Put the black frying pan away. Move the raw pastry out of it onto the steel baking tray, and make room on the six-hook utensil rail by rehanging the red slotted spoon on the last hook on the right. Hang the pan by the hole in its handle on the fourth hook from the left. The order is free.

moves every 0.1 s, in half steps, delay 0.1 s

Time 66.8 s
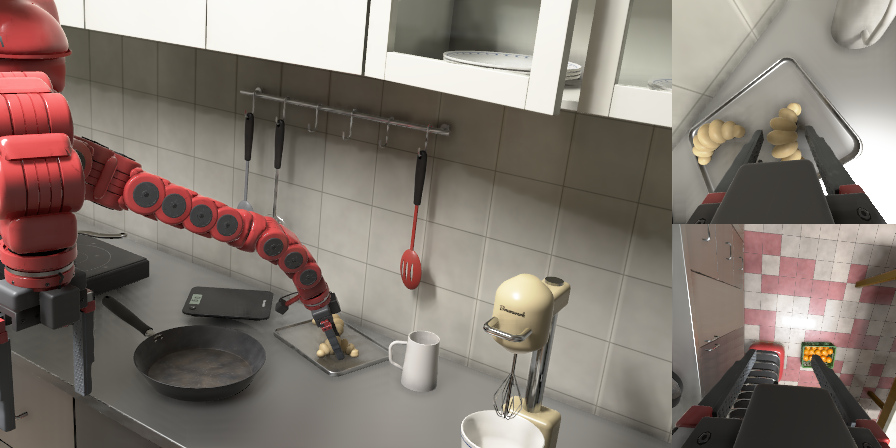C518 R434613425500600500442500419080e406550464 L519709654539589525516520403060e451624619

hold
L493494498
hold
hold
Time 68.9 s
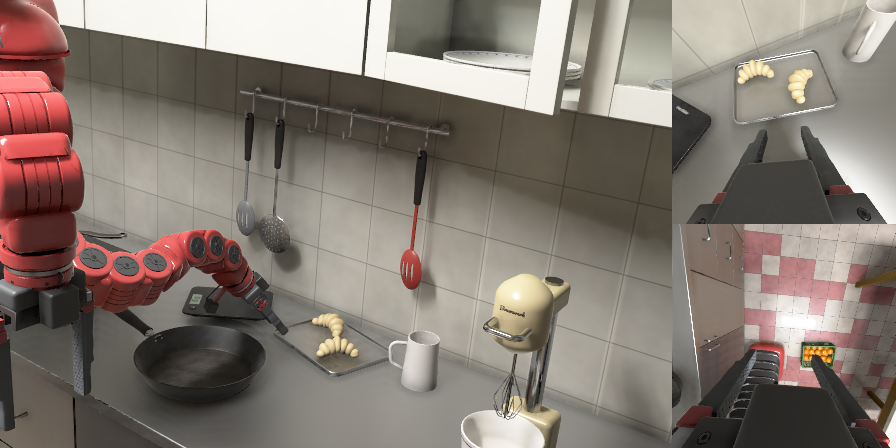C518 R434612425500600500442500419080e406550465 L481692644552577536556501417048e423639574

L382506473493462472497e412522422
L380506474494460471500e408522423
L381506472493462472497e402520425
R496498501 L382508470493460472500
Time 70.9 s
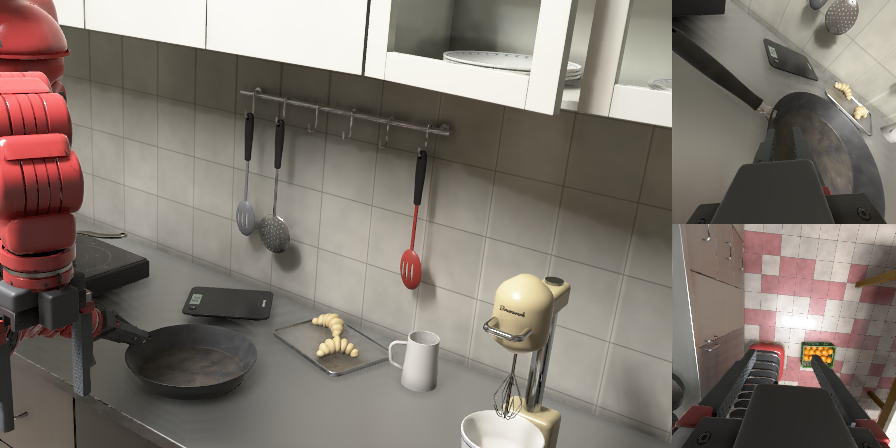C518 R434613425500600500442500419080e406550465 L409697627548553570582446484024e368649532

hold
hold
hold
hold
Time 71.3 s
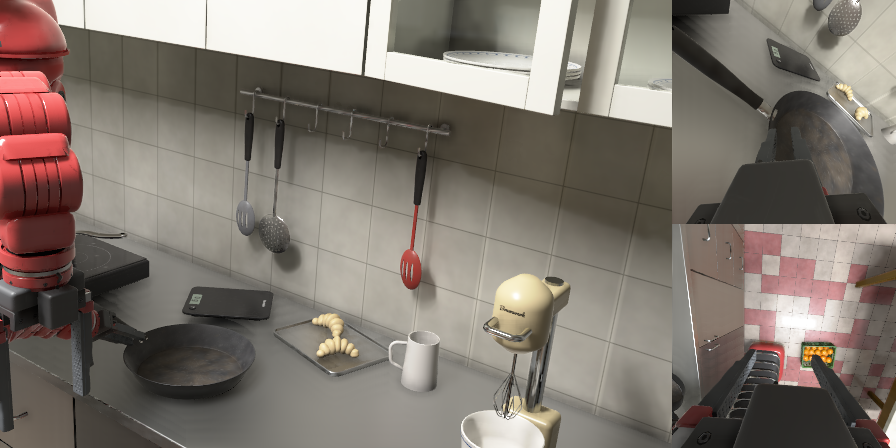C518 R434613425500600500442500419080e406550465 L408697627548553570582445485020e366648532

hold
L491494502498500501503
L487488500498498501503
L475488498497492503500e432462515
L475484495500488500500e431454513
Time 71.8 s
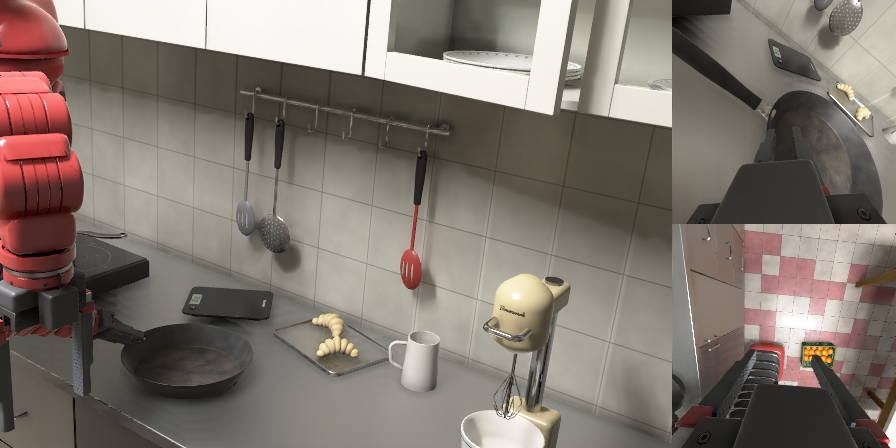C518 R434613425500600500442500419080e406550465 L407696627547554570583446486023e363647532

L475486492502486499500e459470495
L475494489502486496500e503492472
L477506491500488497500e529514463
L481518490e536522465
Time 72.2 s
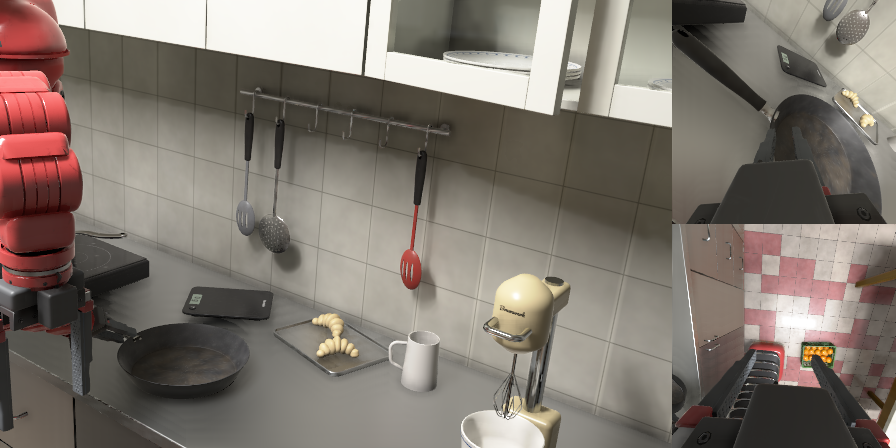C518 R434612425500600500442500419080e406550465 L403695625542554573583445493023e356643533

L489516493
hold
hold
hold
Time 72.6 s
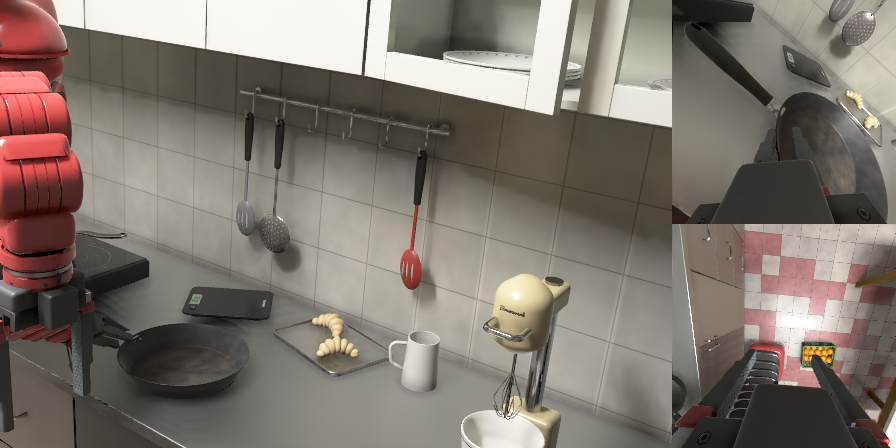C518 R434612425500600500442500419080e406550465 L402698624540554574583445495023e360645529

hold
hold
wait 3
L497500503
hold
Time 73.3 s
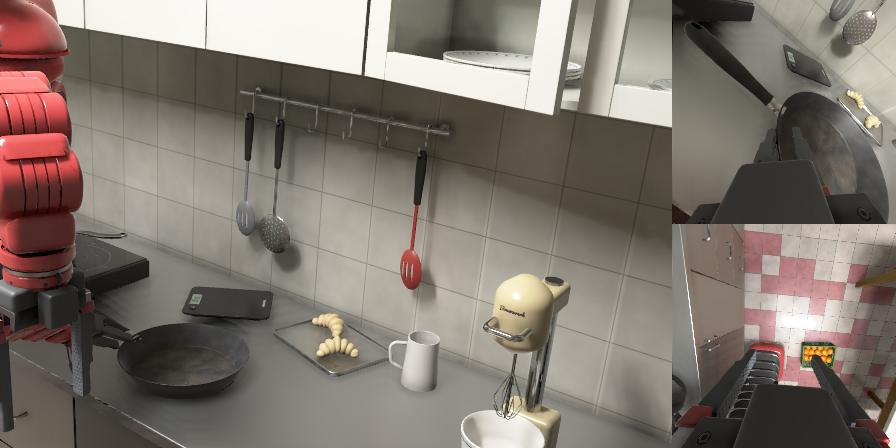C518 R434612425500600500442500419080e406550465 L401698624540554574583445495023e360646529

hold
hold
hold
L490500503
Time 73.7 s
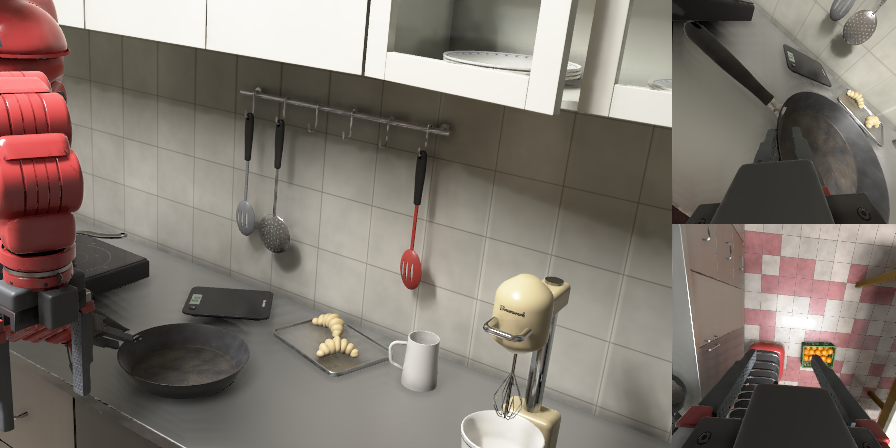C518 R434612425500600500442500419080e406550465 L402698624540554574583445495023e360646529

L485502504498500501500
L486504501494500499500e445474530
L493510498487502500500e453472537
L499518496484504500496
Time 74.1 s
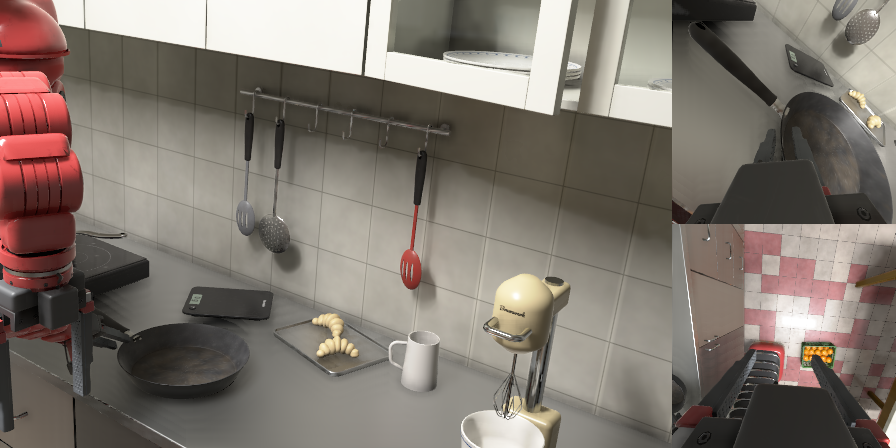C518 R434613425500600500442500419080e406550465 L400699624540556573584445496023e353643533

L507524499483504501500
L511528501483504501493e507530518
L517534504483504501500e521544516
L521536506484504500500e534544516
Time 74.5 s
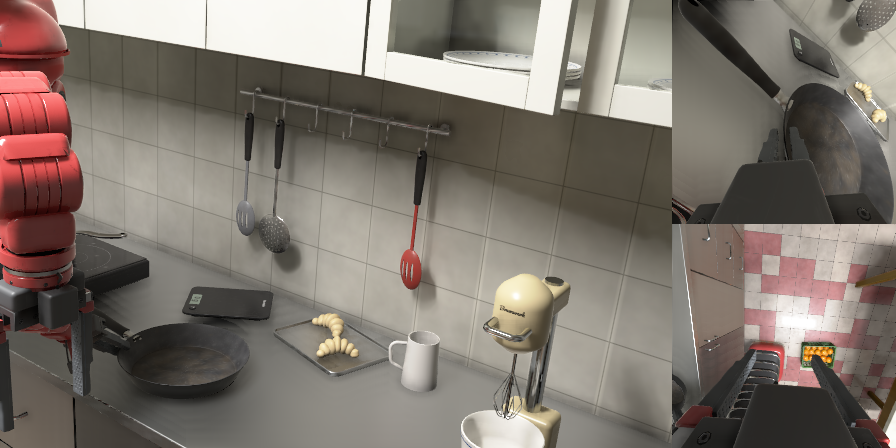C518 R434613425500600500442500419080e406550465 L402704624541562566584446499016e353646536

L521538506484504500500e541538515
L521532503484504500500
L514522501
L507512499493502501497
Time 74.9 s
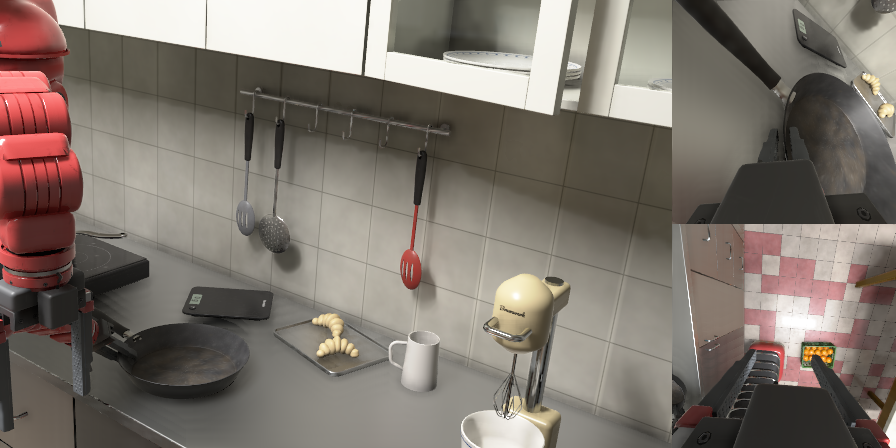C518 R434612425500600500442500419080e406550465 L405709625543567561584446501016e357651538

hold
L498502501499500498484
hold
hold
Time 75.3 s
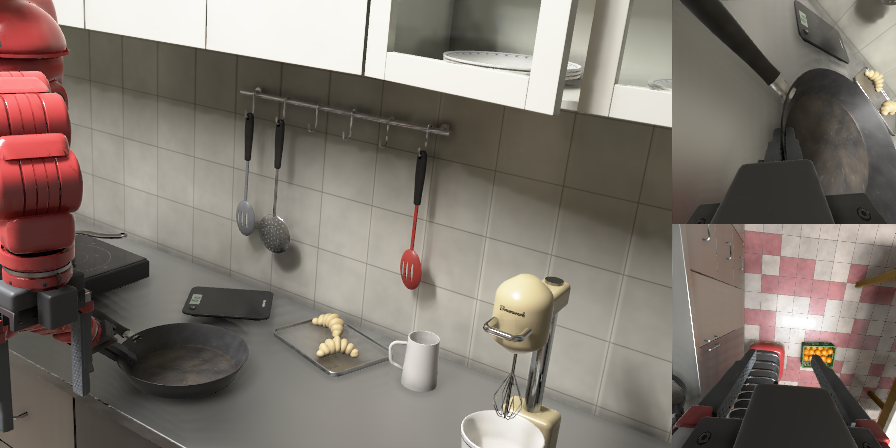C518 R434613425500600500442500419080e406550465 L405710625542568559584446502004e359652539

L500500503502500499500
hold
hold
hold
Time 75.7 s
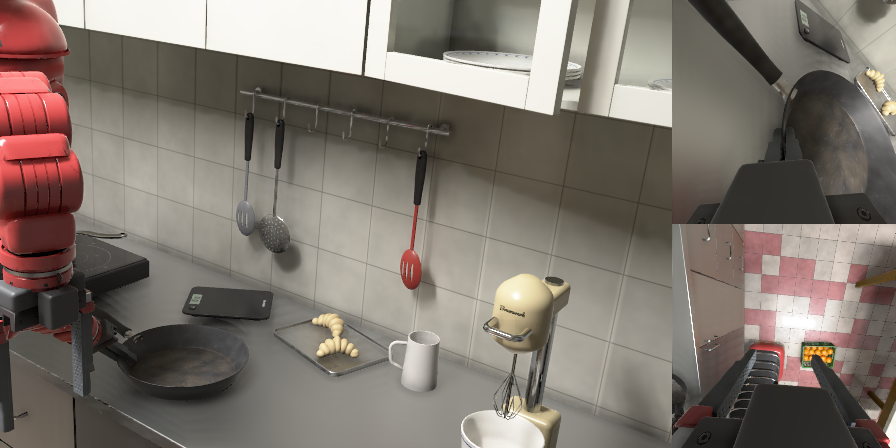C518 R434613425500600500442500419080e406550465 L405710625542569559584446503004e360652539

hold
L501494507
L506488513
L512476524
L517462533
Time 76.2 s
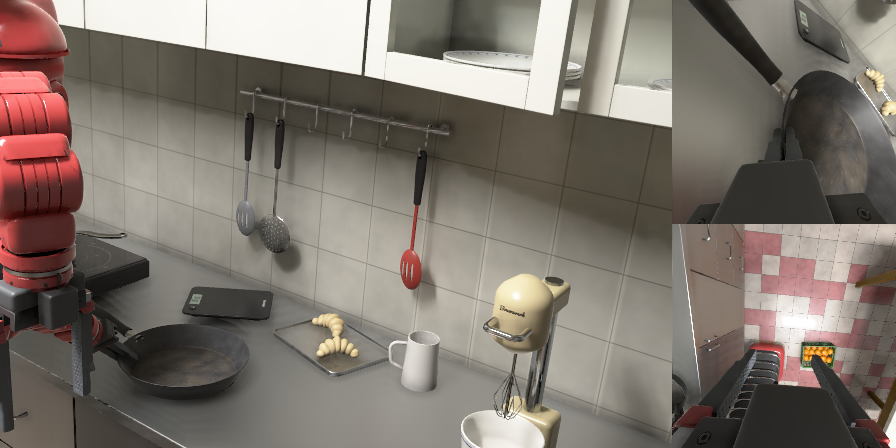C518 R434613425500600500442500419080e406550465 L406709626542569559584446502004e360652540

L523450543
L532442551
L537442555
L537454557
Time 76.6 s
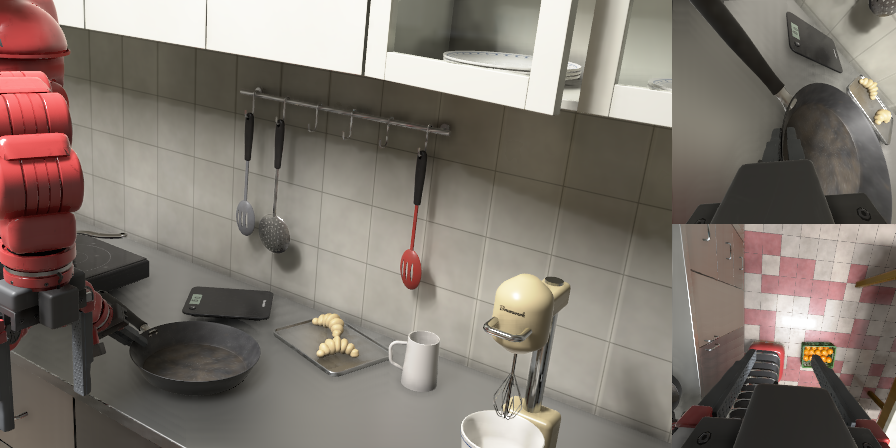C518 R434612425500600500442500419080e406550465 L410702633542568560584446502009e366652544

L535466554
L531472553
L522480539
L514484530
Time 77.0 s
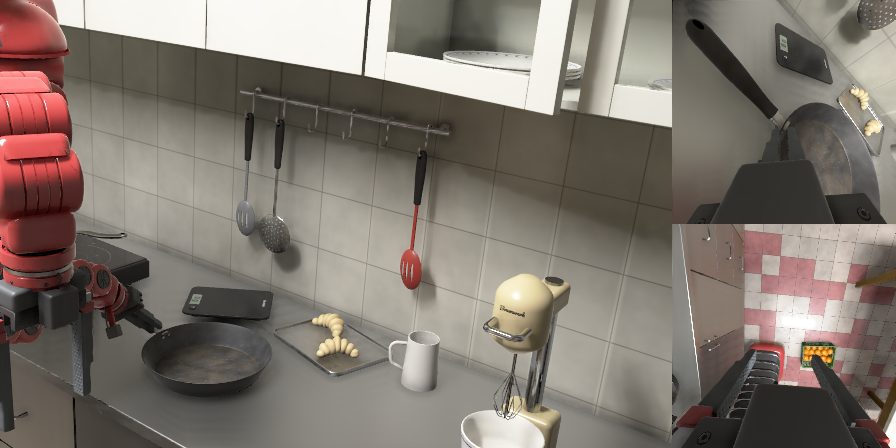C518 R434612425500600500442500419080e406550465 L416696641543568560584446502009e372653552

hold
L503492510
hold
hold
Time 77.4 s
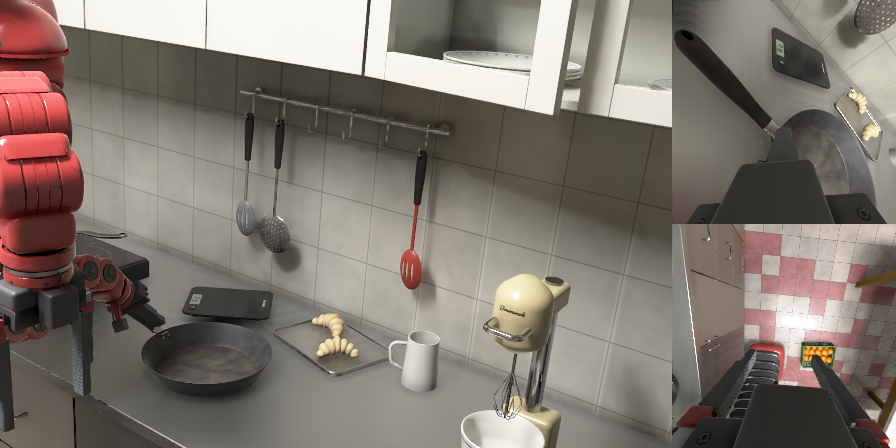C518 R434612425500600500442500419080e406550465 L418695644543568560584446502000e374654556

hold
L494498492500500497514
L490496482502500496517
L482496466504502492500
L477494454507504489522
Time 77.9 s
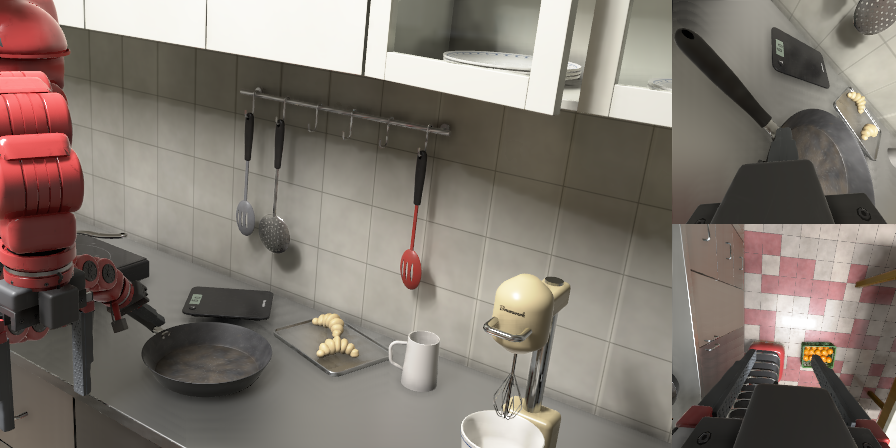C518 R434612425500600500442500419080e406550465 L417695643543567560583445502000e374654555

L471496443507504486500
L469500437507504486500e509480417
L473508445505502488500e542482426
L479516455e565486444
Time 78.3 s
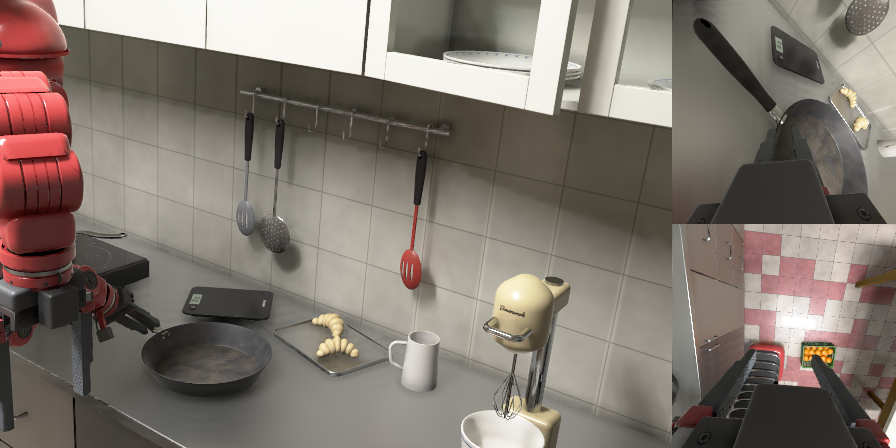C518 R434612425500600500442500419080e406550465 L413694635549563561580440498022e371651545

L489518471503500495500e546494465
L492518481e513498479
L493516485e491500486
Le489500493
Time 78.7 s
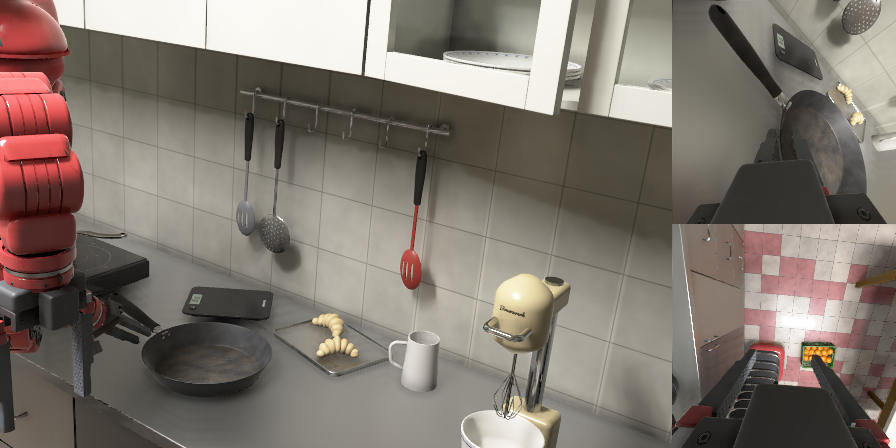C518 R434613425500600500442500419080e406550465 L411697629551559563578437497022e378650537

hold
hold
hold
L500500500497502503500
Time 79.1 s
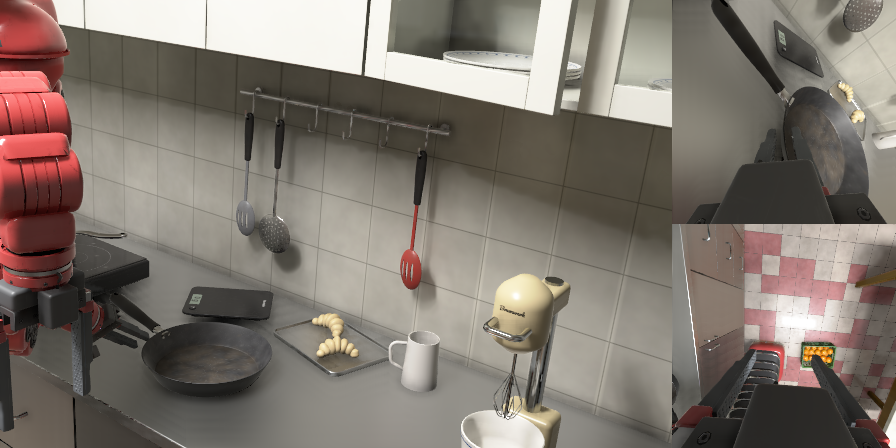C518 R434612425500600500442500419080e406550465 L410698627551559562578437497022e376650536

L500504500493504504500
L504510499488506505500
L506516495484508506500e499506527
L509518495479508507500e487506529
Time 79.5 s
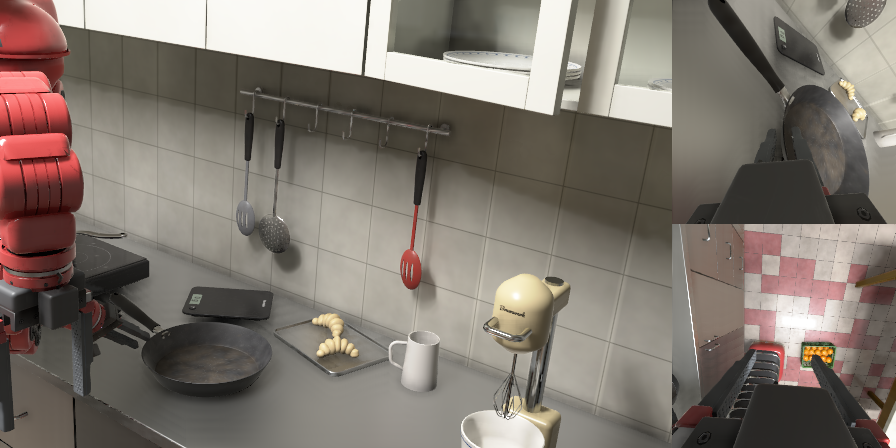C518 R434612425500600500442500419080e406550465 L411699627551562560579438497022e378650538

L510522497481508508496e480508532
L514526499481506508500
L515528503484506508494
L517530502484506506500
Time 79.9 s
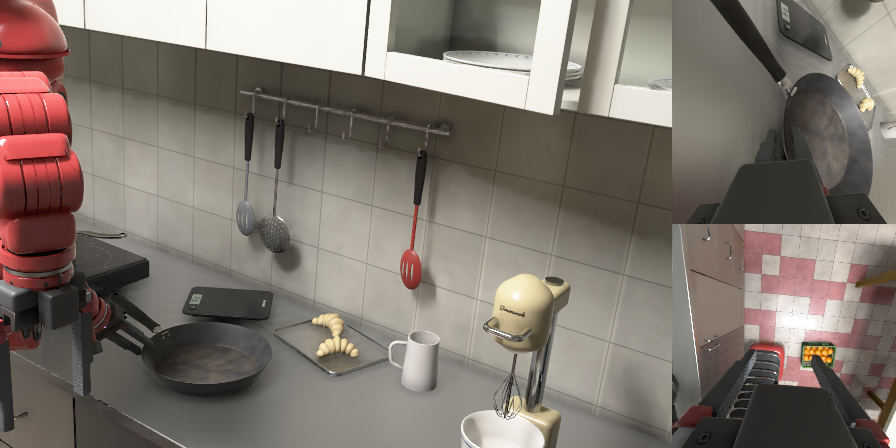C518 R434612425500600500442500419080e406550465 L414703627551571549581442500016e374652545

L517532499484506506500
L516530500485506504500
L514524501488506505500
L508516501493504504500
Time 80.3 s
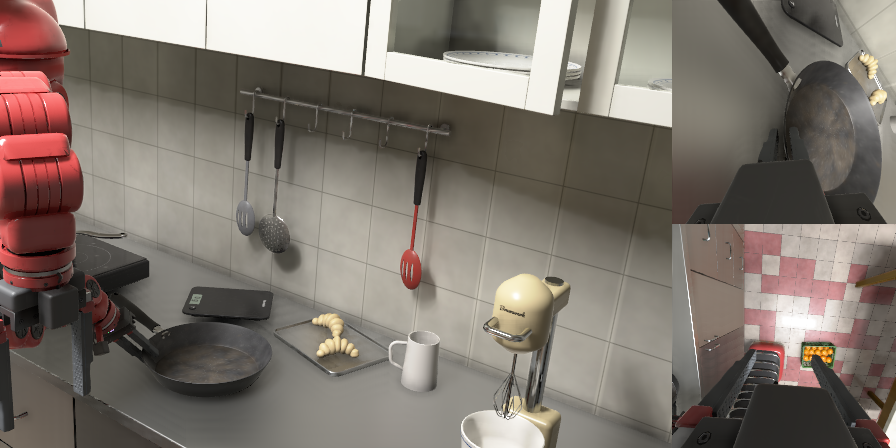C518 R434612425500600500442500419080e406550465 L416708627550576542583444502016e374654549

L503506500497502503497
L500500500498500501497
L498500501500500500484
hold
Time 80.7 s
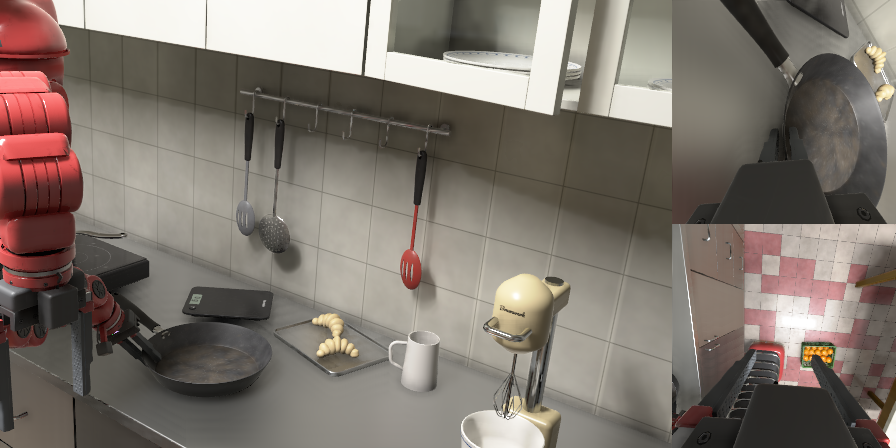C518 R434612425500600500442500419080e406550465 L418710627549578539584445503007e375655551

L498500501
hold
hold
hold
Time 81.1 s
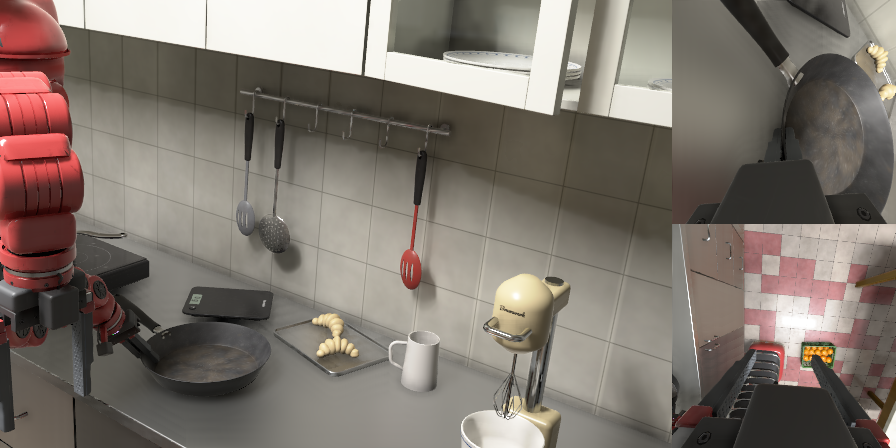C518 R434613425500600500442500419080e406550465 L417710627548578540585447502005e374655551

L503494500499500496500
L505486503499500493500
L508478504498500488500
L512468505500500484500
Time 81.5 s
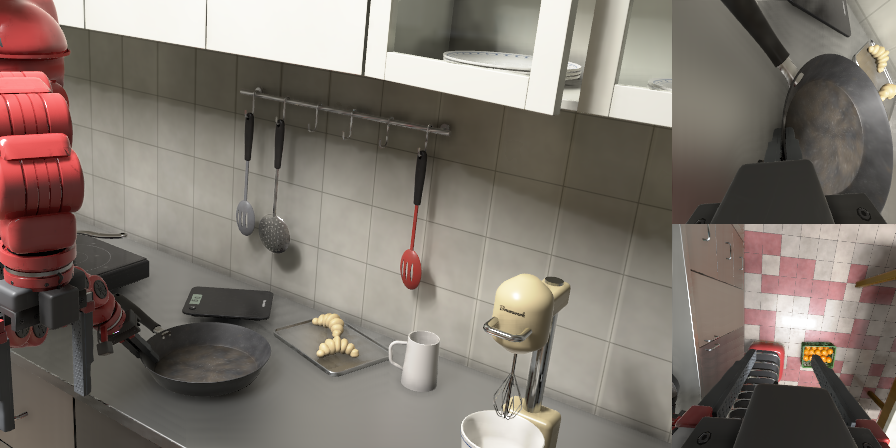C518 R434613425500600500442500419080e406550465 L417710627548579539585447503005e374654551

L514460507502500483500
L514454504502500483500
L514454504502500483500
L511458504502498483500
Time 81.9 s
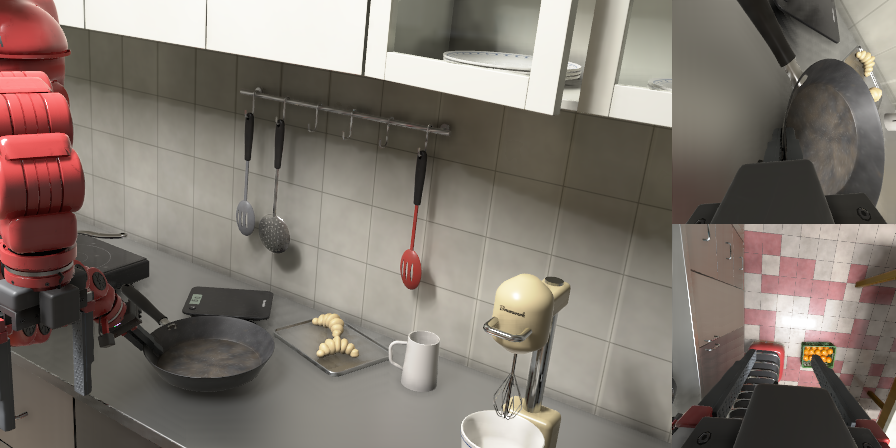C518 R434612425500600500442500419080e406550465 L419705628553576538582442502006e376654552

L509466505501498486500
L508474504500498487500
L506480501501500489500
hold
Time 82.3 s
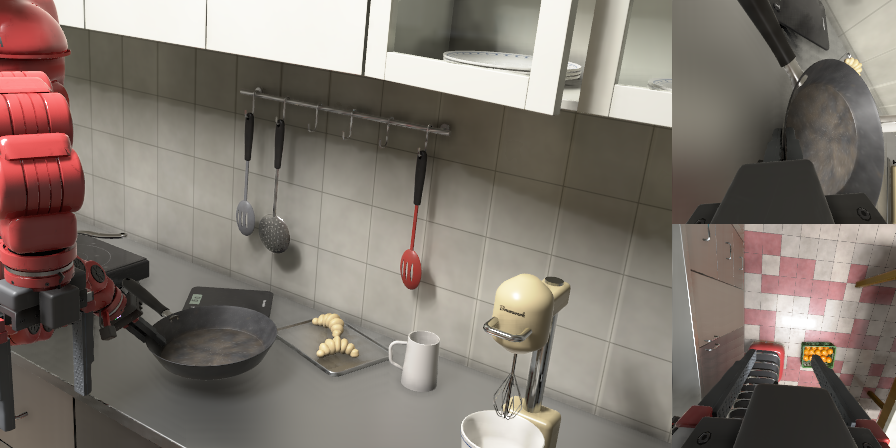C518 R434612425500600500442500419080e406550465 L421700629556573539579438503006e377653553

hold
hold
L502494499501500492500
L502494499500500490500
hold
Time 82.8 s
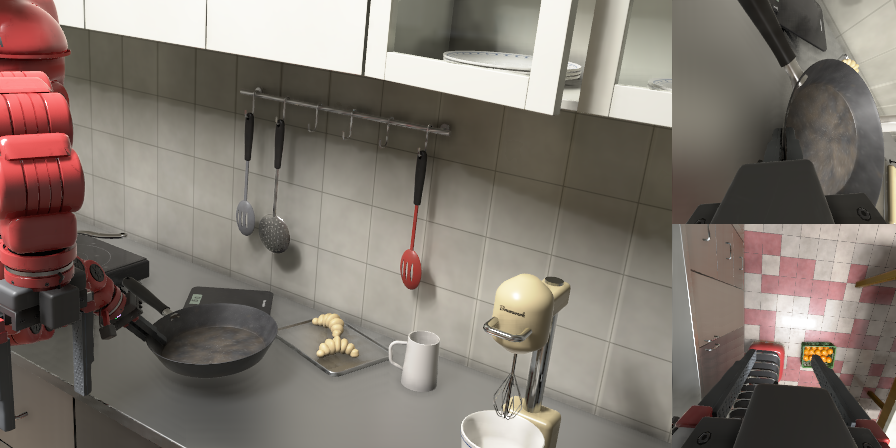C518 R434612425500600500442500419080e406550465 L421700628557572539578438502006e377653552

L500492500501500492500
hold
hold
L500492497501500492500
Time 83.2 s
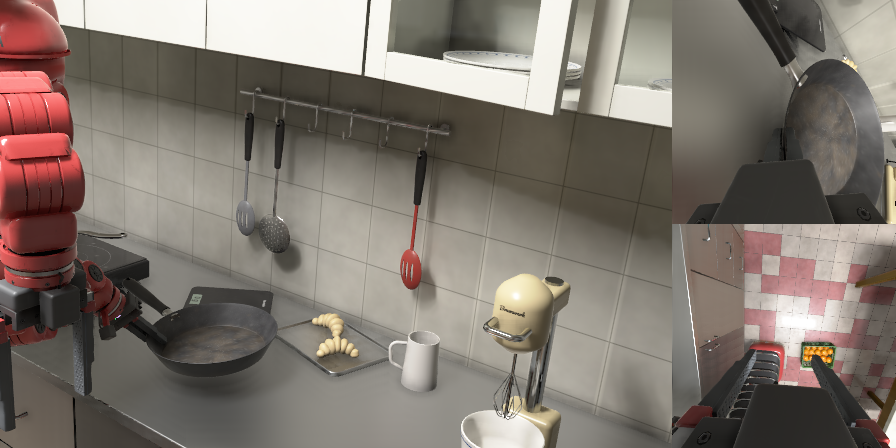C518 R434612425500600500442500419080e406550465 L421700629558571539577436502006e379653552

hold
hold
hold
hold
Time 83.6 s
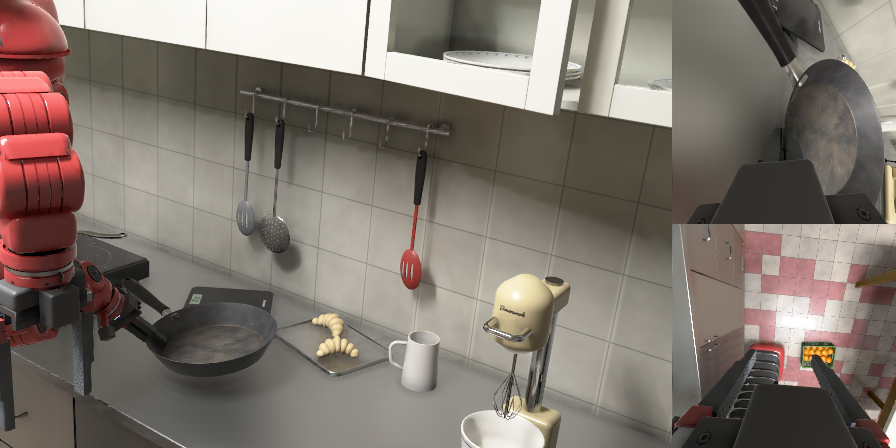C518 R434612425500600500442500419080e406550465 L421700628558571540577436502006e379653552

hold
hold
L504492499
L506492498
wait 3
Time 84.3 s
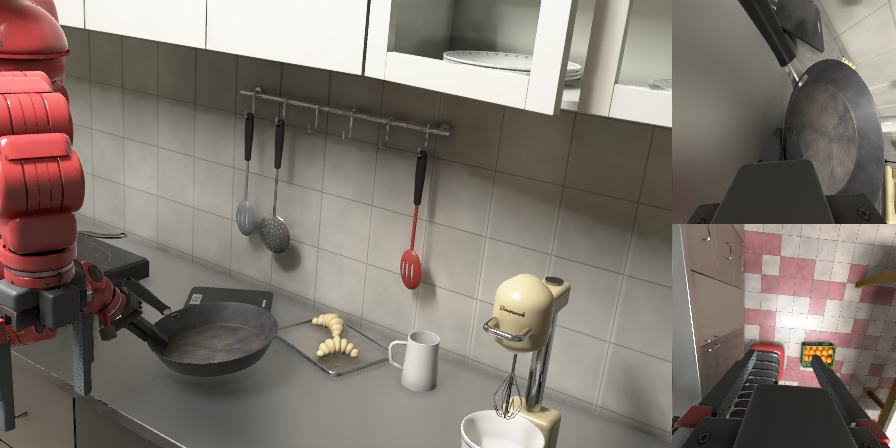C518 R434612425500600500442500419080e406550465 L422700628558571540577436502006e378653552

hold
L503492500501502494500
L506492501501506494500
L510492502503510495500
L514490504503514495500
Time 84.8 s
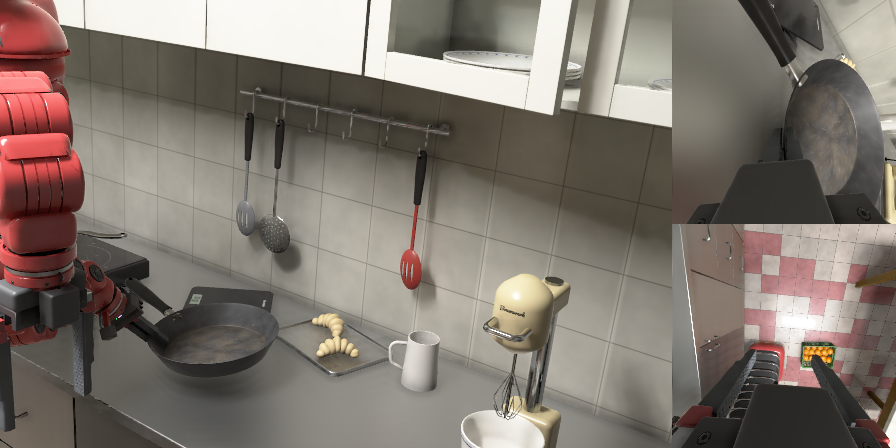C518 R434612425500600500442500419080e406550465 L422700628559571538577436500006e379653553

L519490507506516495500
L524490506506520495500
L526490510506524495500
L529488507506528495500e491514546
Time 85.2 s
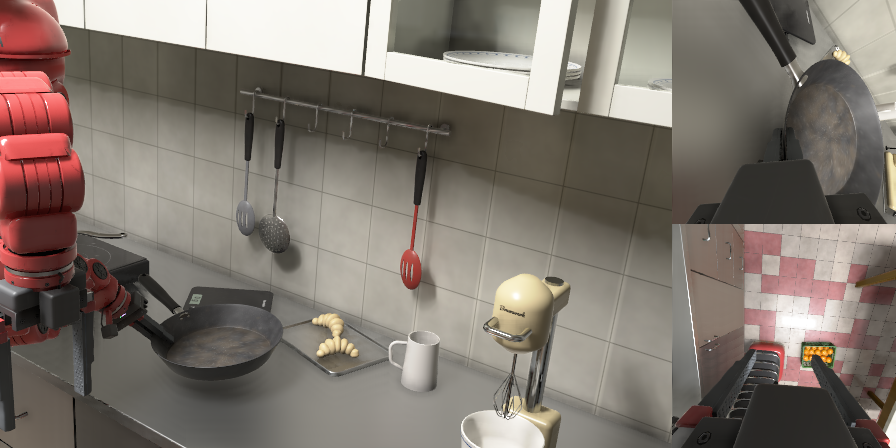C518 R434612425500600500442500419080e406550465 L425700630562571534577437491006e378654556

L532484507506532495500e491514555
L533482509507534496500e492512559
L535476510509538495500e500510565
L535472508509540495500
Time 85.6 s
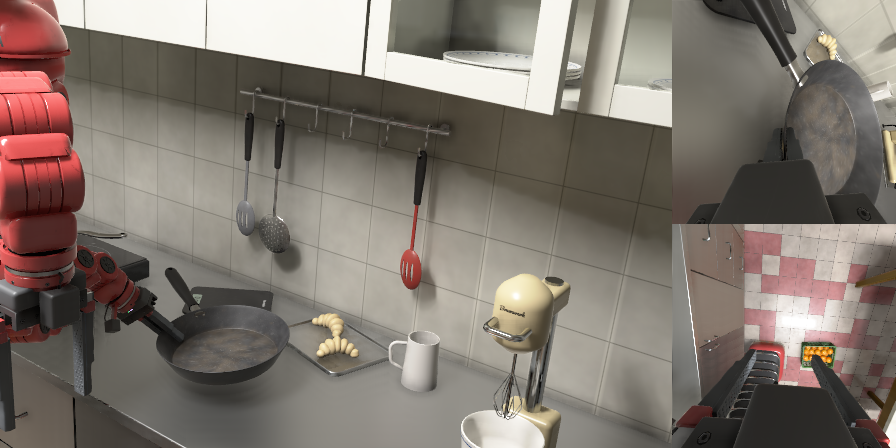C518 R434612425500600500442500419080e406550465 L431698631567570525575438475006e377656565

L535466508509540492500
L533458509509540492500e495502579
L534454503506540492500e486500584
L534446506506540492500e482496591
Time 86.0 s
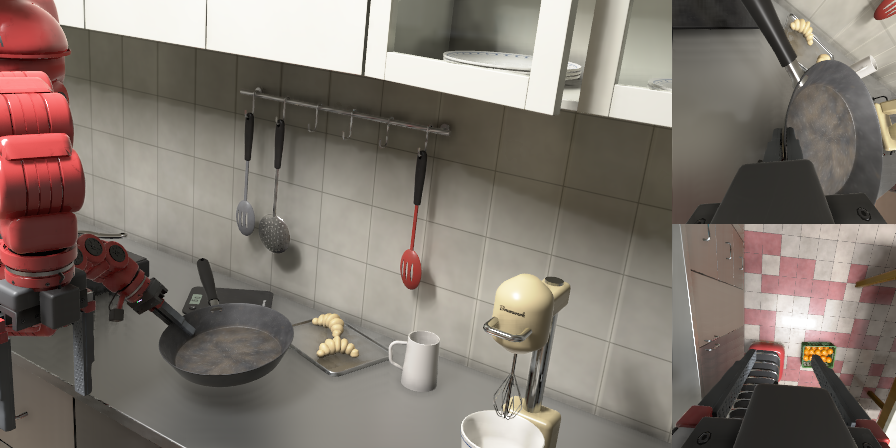C518 R434613425500600500442500419080e406550465 L437694632571569512566440455006e376657576

L537440501506540492500e481490596
L540430498506540492500e482482603
L546418493502538493500e490472610
L551408489501536494500e500462617
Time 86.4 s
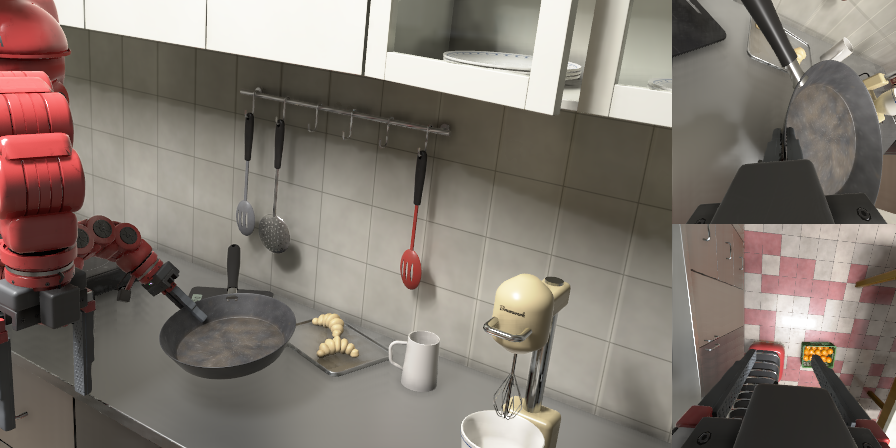C518 R434612425500600500442500419080e406550465 L443685633573569498552442438006e373656591

L554400489499530496500e509452617
L556394490499524496500e513442613
L555392488498516494500e520436606
L555392488498512494500e526432598
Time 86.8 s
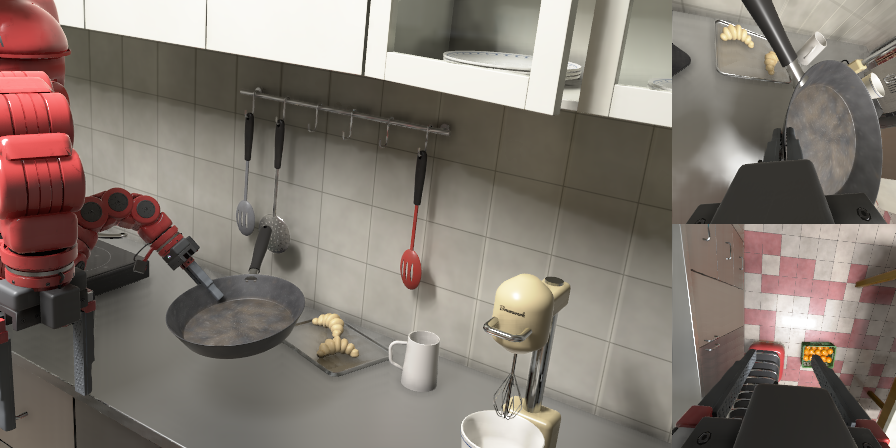C518 R434612425500600500442500419080e406550465 L454668631570570485541443428006e373646614

L555392488498508494500e532426593
L554394489496506495500e537422589
L553392492e540412586
L552392494e542406579
